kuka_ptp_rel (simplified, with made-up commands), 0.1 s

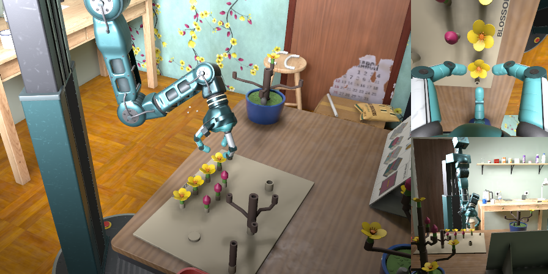R joints 11 1 127 -31 -99 -141, 375 -114 79, 0 0 -100, -46 89 0, 52, tips 0 -35 140, 30 17 140, -30 17 140. Torso joints 646. Base. Camera 248 -1156 824, 7 83 -55, 100 -8 0

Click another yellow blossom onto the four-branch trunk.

PTP_REL {A1 0.01, A2 -0.53, A3 -1.40, A4 0.14, A5 1.65, A6 1.00}
GRIP(52.6)
